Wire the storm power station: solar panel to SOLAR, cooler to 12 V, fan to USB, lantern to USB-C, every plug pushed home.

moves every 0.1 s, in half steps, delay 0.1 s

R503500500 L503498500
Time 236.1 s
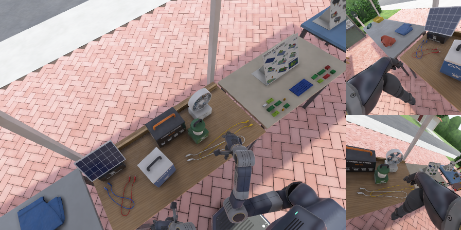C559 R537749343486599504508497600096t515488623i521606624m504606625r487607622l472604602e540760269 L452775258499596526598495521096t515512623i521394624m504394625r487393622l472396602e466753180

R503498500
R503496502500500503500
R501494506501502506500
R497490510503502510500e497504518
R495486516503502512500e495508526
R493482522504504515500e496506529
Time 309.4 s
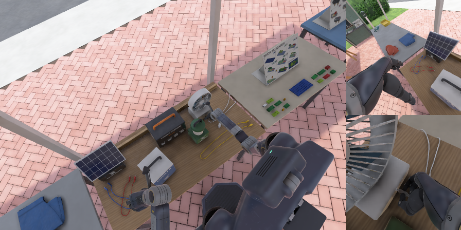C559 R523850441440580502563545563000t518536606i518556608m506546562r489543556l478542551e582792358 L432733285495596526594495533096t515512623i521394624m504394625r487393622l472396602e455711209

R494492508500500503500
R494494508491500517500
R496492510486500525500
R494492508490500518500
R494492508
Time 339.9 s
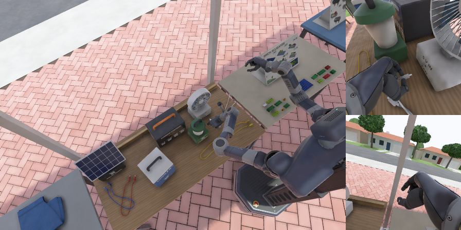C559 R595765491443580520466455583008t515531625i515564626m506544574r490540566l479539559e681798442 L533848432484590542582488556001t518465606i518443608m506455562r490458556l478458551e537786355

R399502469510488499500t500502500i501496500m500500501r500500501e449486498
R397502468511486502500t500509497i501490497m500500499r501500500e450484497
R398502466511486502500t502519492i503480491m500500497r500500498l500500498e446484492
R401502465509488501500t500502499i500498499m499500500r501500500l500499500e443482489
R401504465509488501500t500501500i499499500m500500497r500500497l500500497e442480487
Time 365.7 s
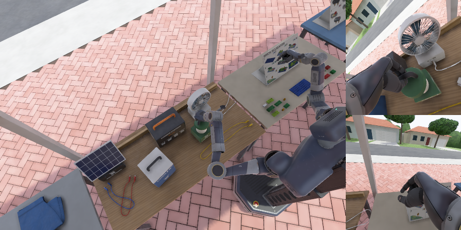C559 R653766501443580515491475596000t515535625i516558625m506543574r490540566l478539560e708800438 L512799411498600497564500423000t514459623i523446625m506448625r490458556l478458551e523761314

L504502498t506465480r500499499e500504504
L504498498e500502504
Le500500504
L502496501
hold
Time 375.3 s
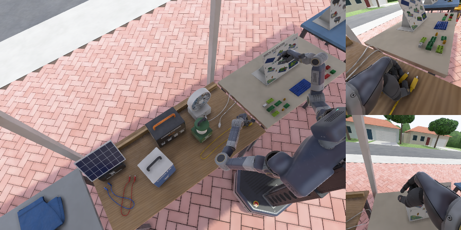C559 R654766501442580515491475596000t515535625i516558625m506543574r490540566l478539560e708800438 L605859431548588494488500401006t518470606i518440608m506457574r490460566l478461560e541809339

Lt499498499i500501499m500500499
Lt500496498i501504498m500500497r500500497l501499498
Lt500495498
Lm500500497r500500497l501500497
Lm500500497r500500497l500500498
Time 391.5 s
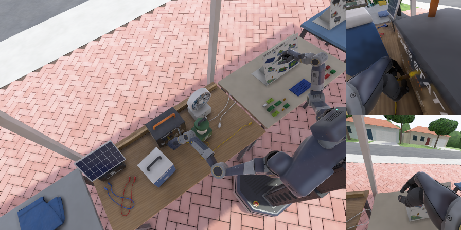C559 R653766501442580515491475596000t515535625i516558625m506543574r490540566l478539560e708800438 L450849394478588542584495554005t518467606i518439609m506455563r490457555l478458551e533801324

Lt500503500i500496499m500502507r500501505l500501504
Lm500500506r500501503l501501503
Li500501500m500500505r500500506l501500506
Lr500501505
Lr500500504
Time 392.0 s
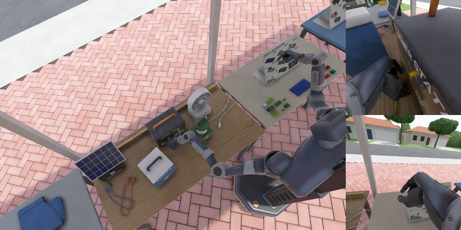C559 R653766501442580515491475596000t515535625i516558625m506543574r490540566l478539560e708800438 L450849394478588542584495554011t518472606i518434608m506457573r490460563l479461557e533801324

L503492495r500500502l500500501
L506482490
L510472480
L517462470
L518462469
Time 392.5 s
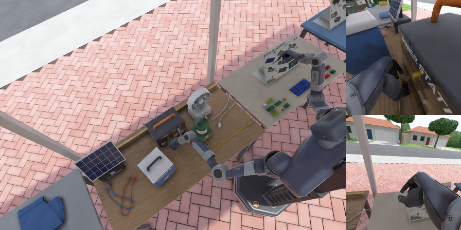C559 R653766501442580515491475596000t515535625i516558625m506543574r490540566l478539560e708800438 L452845391478588542584495554011t518472606i517434608m506457574r490460566l479461559e533801321

L513468475
L510480485
L506490494
hold
L501498498
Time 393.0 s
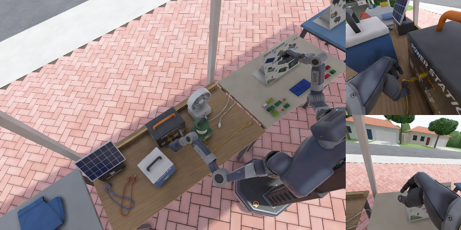C559 R653766501442580515491475596000t515535625i516558625m506543574r490540566l478539560e708800438 L454839386478588542584495554011t518472606i517434608m506457574r490460566l479461559e533802314

hold
L513496499500502500500t500499500i500501500
L534494498501504498500e504504483
L559490500501508498500
L580486501502514497500
L594482501503516495500
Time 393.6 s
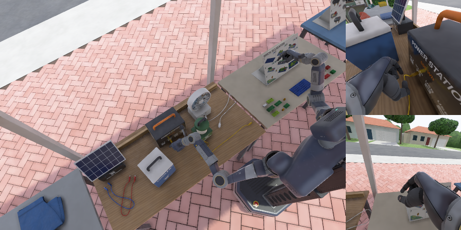C559 R653766501442580515491475596000t515535625i516558625m506543574r490540566l478539560e708800438 L461838386480588543586495551010t518471606i517435608m506457574r490460566l479461559e534804310

L600482500503516495500e522522466
L602482501502518494500e520518468
L603482502502518494500e521518475
L602484504503518495500e520518480
L603486506502518497500e520518484
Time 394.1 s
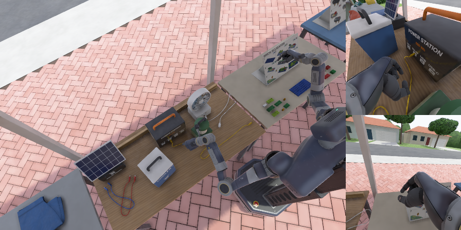C559 R653766501442580515491475596000t515535625i516558625m506543574r490540566l478539560e708800438 L488833387491588547592490537010t518471606i517435608m506457574r490460566l479461559e541810301

L603490509499520497500e517516492
L604494516499524497500e514514497
L601500524498526499500e510512504
L598504529497528501500e507512512
L598508532498530503500e504510517
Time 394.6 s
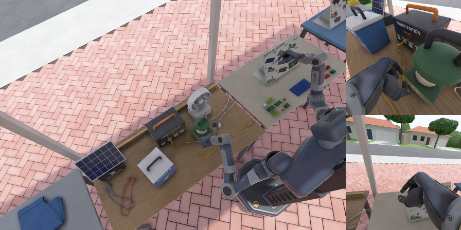C559 R654766501442580515491475596000t515535625i516558625m506543574r490540566l478539560e708800438 L517831391501588548598489518010t518471606i517435608m506457574r490460566l479461559e546815299

L599510535498530503500e500508522
L596508535498528503500e495506530
L596508535498528503500e494504536
L596510535498532503500e494504539
L596512535498534503500e496504540
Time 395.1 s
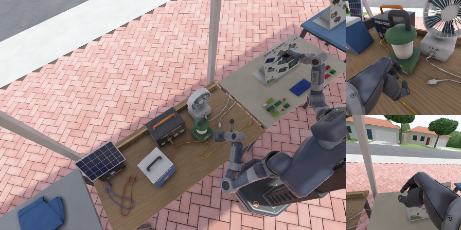C559 R654766501442580515491475596000t515535625i516558625m506543574r490540566l478539560e708800438 L544833400511589544599492491010t518471606i517435608m506457574r490460566l479461559e545817305

L593514533500534504500e499504539
L589516531501534503500e499504535
L585516530502536501500e500502531
L580516530502536501500e499500528
L577518528503536502500e500500526
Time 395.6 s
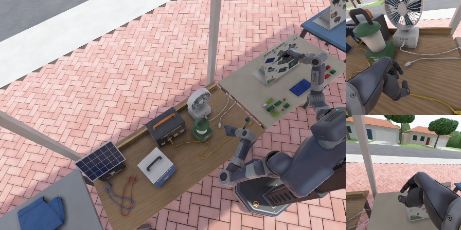C559 R654766501442580515491475596000t515535625i516558625m506543574r490540566l478539560e708800438 L569838409521590538591495460010t518471606i517435608m506457574r490460566l479461559e545818315

L575518527503536502500e500500526
L575516527504536500500e500498531
L575516527504536500500e499498535
L569516525503534502500e501498536
L563516524502530501500e502496534
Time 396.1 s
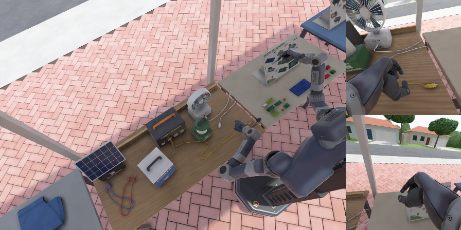C559 R654766501442580515491475596000t515535625i516558625m506543574r490540566l478539560e708800438 L591843417532589532573499431010t518471606i517435608m506457574r490460566l479461559e545818324

L550512518503524499500e502496527
L536506511503518499500
L520502506503510499500
hold
L501500498500500500500
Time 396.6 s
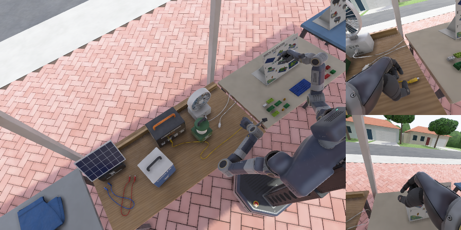C559 R654766501442580515491475596000t515535625i516558625m506543574r490540566l478539560e708800438 L603846422537589526557500418010t518471606i517435608m506457574r490460566l479461559e545817331

hold
hold
L508514505500498500500
L519530512500496500500
L523538512500496500500
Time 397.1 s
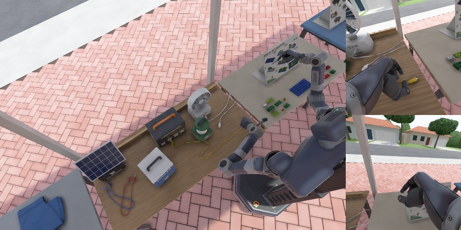C559 R654766501442580515491475596000t515535625i516558625m506543574r490540566l478539560e708800438 L604847423537589526558500418010t518471606i517435608m506457574r490460566l479461559e546818332

L520540510
L513536506500498500500e513510506
L508528503e507504504
L503524502
L500520500
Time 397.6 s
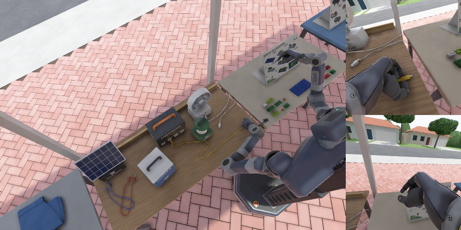C559 R654766501442580515491475596000t515535625i516558625m506543574r490540566l478539560e708800438 L608857425536589526559500420010t518471606i517435608m506457574r490460566l479461559e551821334

L499512497
hold
hold
hold
Lt499496500i500505500
hold
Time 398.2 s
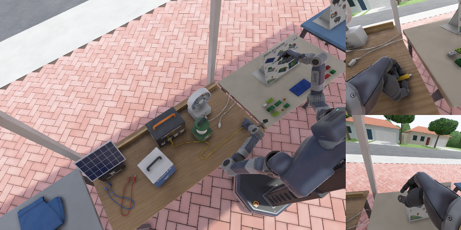C559 R654766501442580515491475596000t515535625i516558625m506543574r490540566l478539560e708800438 L608859426536589527559500420010t518471606i518435607m506457574r490460566l479461559e552822333

hold
Li500504501
Lt499498501i500504501
Li500504501
Lt499497500i500505500
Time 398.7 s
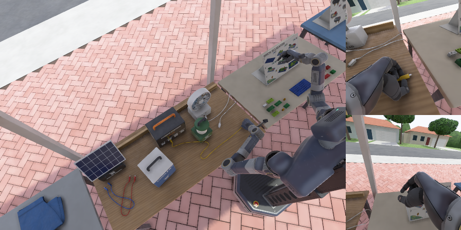C559 R654766501442580515491475596000t515535625i516558625m506543574r490540566l478539560e708800438 L608859426536589527559500420003t518467606i518441608m506457574r490460566l479461559e552822333

Lt499500499i500501499
Lt500498498i501503498m500500498r500500498l500500498
Lm500500497r500500497
Lt500497499m500500497l501500497
Lm500500497r500500497
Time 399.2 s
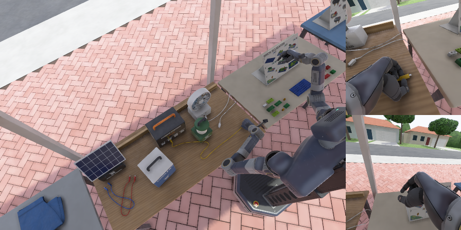C559 R654766501442580515491475596000t515535625i516558625m506543574r490540566l478539560e708800438 L608859426536589527559500420001t519466605i519443607m506457571r490460564l479461558e552822333

Lm500500497r500500497l501499498
Lm500500497l500500498
Li500503500m500500497r500500497l500500498
L501502498t500494498i501507498r500499498l500500498
L501494498t501489495i502511495m500499498
L500488496t501486493i502513493m500499498r499499498l500499498
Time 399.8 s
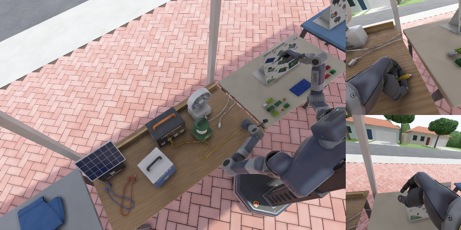C559 R654766501442580515491475596000t515535625i516558625m506543574r490540566l478539560e708800438 L608859426536589527560500420001t518465605i519443607m506456567r490460559l479460554e552822333

L499480497t501487494i501512494m500499498
L499470497t500492496i499508496m500499497r500499498
L501460498t500493497i498507497r500499498l500499499
L499458497e491486518
L499462497r500499499l500499499e489486517
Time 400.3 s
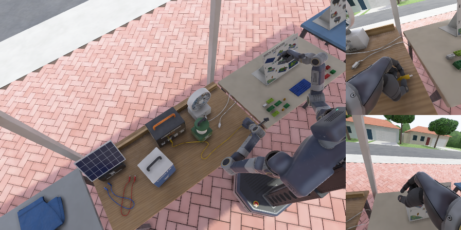C559 R654766501442580515491475596000t515535625i516558625m506543574r490540566l478539560e708800438 L608853426536589527560500420001t517465606i519444608m506455563r490458557l478459552e551821335

L499474497
hold
hold
hold
L492484483503502502500
